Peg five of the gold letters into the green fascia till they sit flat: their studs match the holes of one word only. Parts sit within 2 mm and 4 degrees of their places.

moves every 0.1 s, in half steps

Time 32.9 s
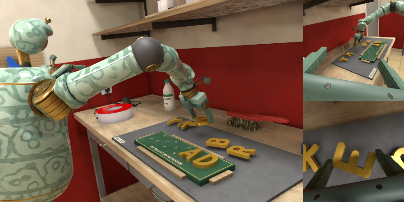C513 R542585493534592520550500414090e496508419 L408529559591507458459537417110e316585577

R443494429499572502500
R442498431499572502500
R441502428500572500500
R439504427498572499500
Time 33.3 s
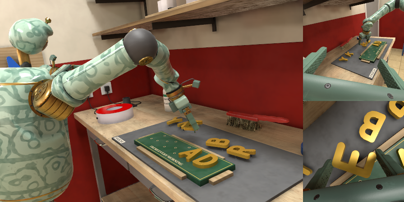C513 R531585479539592502502501400090e493503413 L408529559591507458459537417110e316585577

R438508426497568501500
R438514429499562502500e494506475
R446524438499550502500
R459530453499536502500
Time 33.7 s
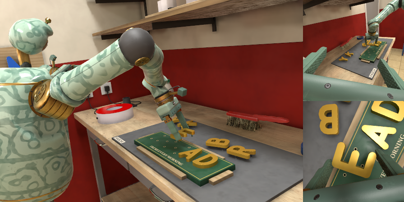C513 R519588464536592485460501408090e491503409 L408529559591507458459537417110e316585577

R476528474499520502500
R490524489
hold
hold
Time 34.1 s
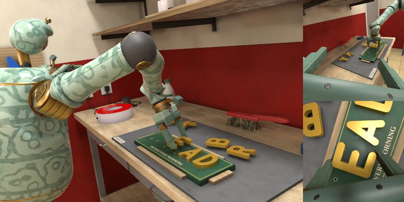C513 R516593461534592481452500412090e492506408 L408529559591507458459537417110e316585577

hold
R497500501
R496502502
R496504502
R498506503
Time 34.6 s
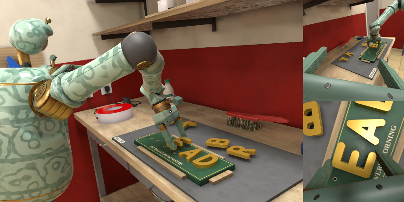C513 R515593461534592481452500412090e492506409 L408529559591507458459537417110e316585577

R499506502
R500506500
R498508499
R498510499
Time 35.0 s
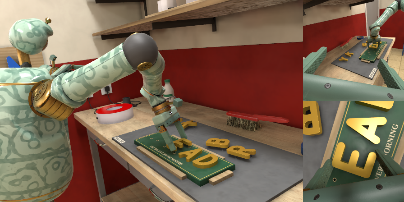C513 R515595462534592481452500412090e493506410 L408529559591507458459537417110e316585577

R500510500
R500510500
R500510500
hold
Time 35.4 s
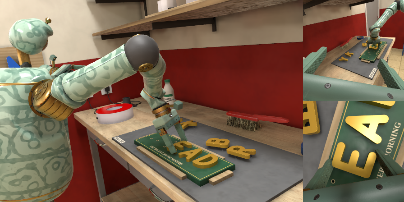C513 R515597462534592481452500412090e494508411 L408529559591507458459537417110e316585577

R498502499
hold
hold
R500500500501500498510
R500500500501500498508
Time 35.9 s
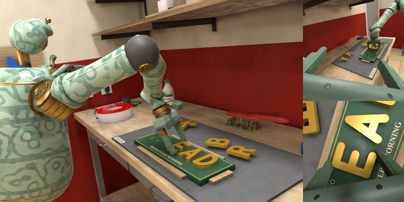C513 R515598462534592481452500412095e494508411 L408529559591507458459537417110e316585577

hold
hold
R498496499
R498486499
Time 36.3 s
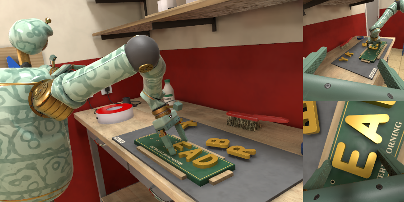C513 R515598462535592482452500412098e494508410 L408529559591507458459537417110e316585577

R504472498500496500500
R516454493499484502500
R532448487499470502503
R550458480500454500500
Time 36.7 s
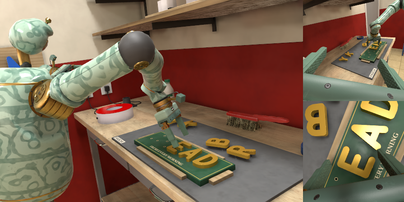C513 R519589460536592485462500407101e490505404 L408529559591507458459537417110e316585577

R564474476500442500500
R567486476500434500500
R564492476500430500505
R560496479500428500500e481552443
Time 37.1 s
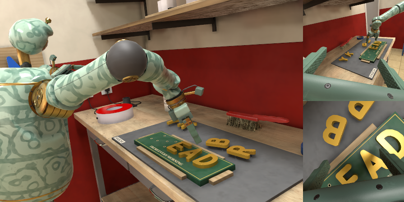C513 R532586455538592503506500400106e485511390 L408529559591507458459537417110e317585577

R560498479500428500500e484548454
R559500478500428500500e490544470
R557500477500428500500
R557500477498428499500
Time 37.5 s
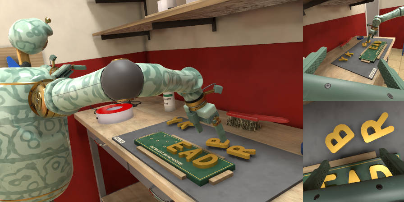C513 R545585450531593521555501416106e483520383 L408529559591507458459537417110e316585577

R561500474498430499500
R563502471498434499500
R561504470500440500500
R555508473501450498500
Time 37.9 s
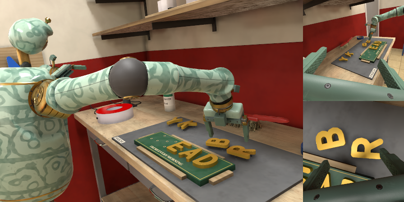C513 R557586444518593532587501451106e487519389 L408529559591507458459537417110e316584577

R543512480499464497500
R525514490499480497500
R508514498
R500508500501498498500
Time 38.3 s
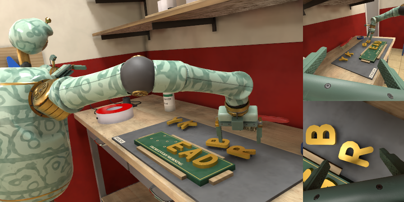C513 R563589442513593535594500466106e491520396 L408529559591507458459537417110e316584577

R498502499
hold
hold
R502506504
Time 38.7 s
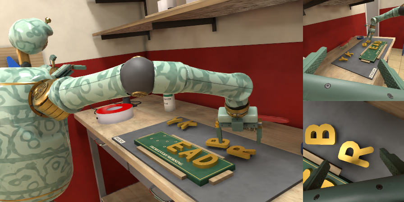C513 R563590442513593536594500467106e491520395 L408529559591507458459537417110e316584577

R505514508500498500500
R508526510
R509532508499496502500
R506530506
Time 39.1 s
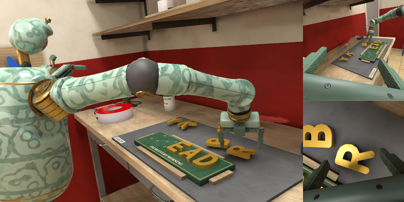C513 R565596444511593535595500469106e494522400 L408529559591507458459537417110e316584577

R502526501
R498516499
R498510499501500498460
R500502500501500498460
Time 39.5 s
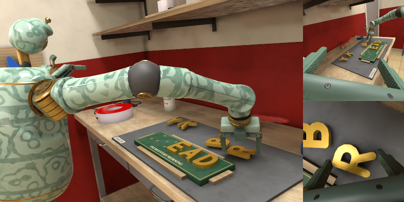C513 R565599444512593536595500469091e494523401 L408529559591507458459537417110e316584577

R500498500500500500460
R500498500500500500490
R498498499500500500490
R498498499500500500490
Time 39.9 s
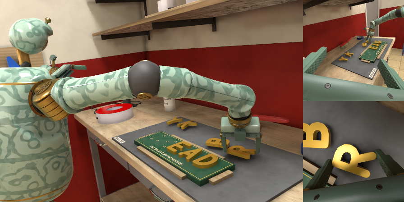C513 R565599444512593536595500469091e494523401 L408529559591507458459537417110e316584577

hold
hold
hold
R498486499
R497472501500502500500
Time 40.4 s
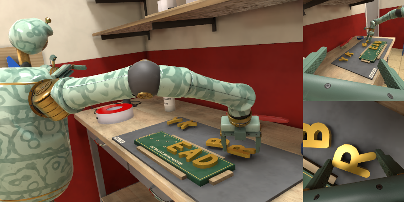C513 R565597444512593536595500469091e494523400 L408529559591507458459537417110e316584577

R486454508500510500500
R471442517500520500500
R449448529500534500500
R435462540500548500500e467480454
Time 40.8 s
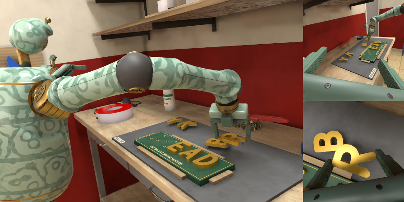C513 R558587448519593533588499452091e490517394 L408529559591507458459537417110e316584577

R428478544500558500500e471482463
R429488543500562500500
R431492539502564501500
R433496536501566503500
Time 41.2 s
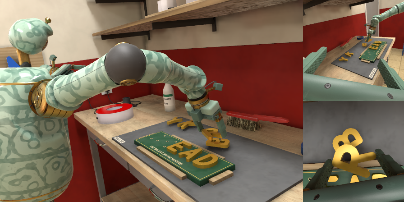C513 R543585457531592522558499419091e485512390 L408529559591507458459537417110e316584577

R433498536502568501500
R433498536500568500500
R432498533500568500500
R431498535502568501500
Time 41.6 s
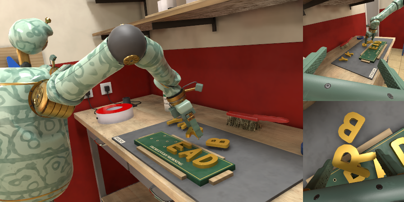C513 R529585465538592504514499401091e486501400 L408529559591507458459537417110e316584577

R430500537502566501500
R427502537500564500500
R426508539500560500500
R426514539502554501500e518502577
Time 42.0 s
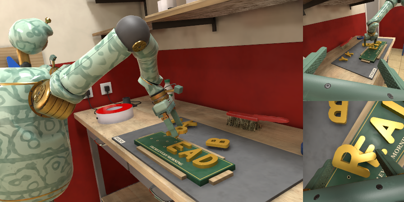C513 R514586473536592488470499405091e489495417 L408529559591507458459537417110e316584577

R437522534502542501500e523524557
R452528524502530501500e524534541
R475528513502518501500e519530523
R491522504e514526508
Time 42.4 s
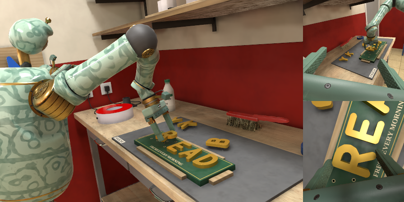C513 R506592478533593482452500412091e494500427 L408529559591507458459537417110e316584577

Re507516500
R501502498
hold
hold
hold
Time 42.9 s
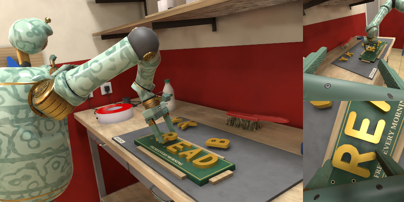C513 R506593478533593482452500412091e495502427 L408529559591507458459537417110e316584577

R500502500
R499504502
R499506502
R500506500
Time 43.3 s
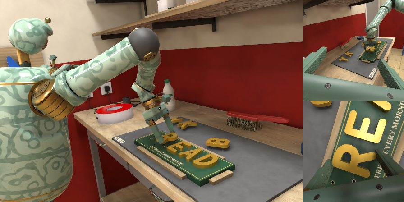C513 R506594478533593482452500412091e495502427 L408529559591507458459537417110e316584577

R498506499
R498506499
R498508499
R500510500
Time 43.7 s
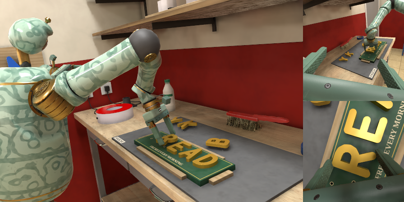C513 R506596478533593482452500412091e495503428 L408529559591507458459537417110e316584577

R500510500
R500510500
R498508499
hold
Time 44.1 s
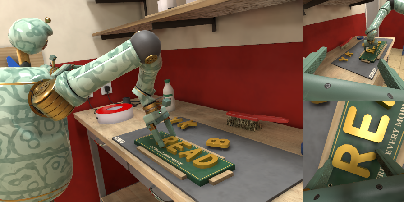C513 R506598478533593482452500412091e496504429 L408529559591507458459537417110e316584577

R500498500
hold
hold
hold
hold
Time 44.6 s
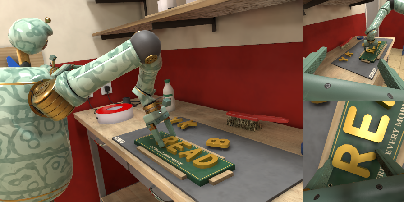C513 R506598478532593482452500412091e496504429 L408529559591507458459537417110e316584577

hold
R498500499499500497510
R498498499499500497508
R499498497500500500500
hold
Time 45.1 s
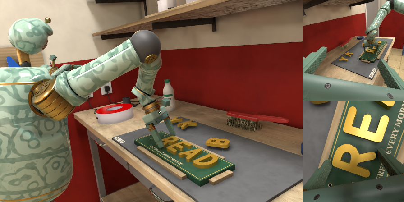C513 R506597478533593482452500412099e496504429 L408529559591507458459537417110e316584577

R500494500
R499482502
R506466499500492500500
R518452494500478500500
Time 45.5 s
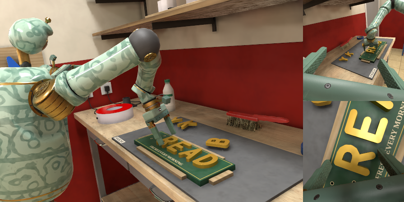C513 R506594478533593483454500411099e495502427 L408529559591507458459537417110e316584577

R535450489499460502500
R552462485499440502500
R563478482501428503500
R563488482501424503500
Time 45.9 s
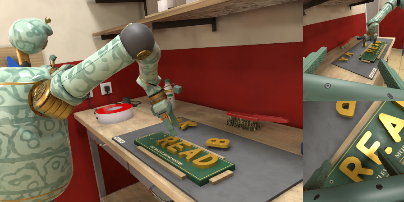C513 R516586475536593497492500400099e491500413 L408529559591507458459537417110e316584577

R559492485500422500500
R555496487500420500500
R553498486499420502500e491540443
R552498485499420502500e494542454
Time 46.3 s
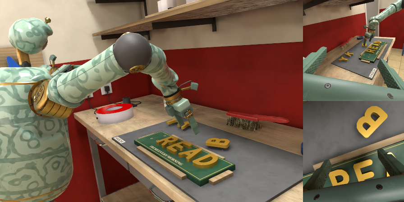C513 R528585472531593516546500411099e489507399 L407529559591507458459537417110e316584577

R553500483498418499500
R553500483498418499500
R556500483498422499500
R558502479500424500500
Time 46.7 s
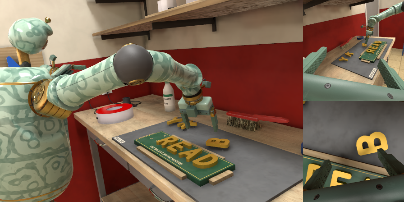C513 R538585469520594529584499445099e489513395 L408529559591507458459537417110e316584577

R556506478500432500500
R552510481498444499500
R539512487498460499500
R519516493498478499500
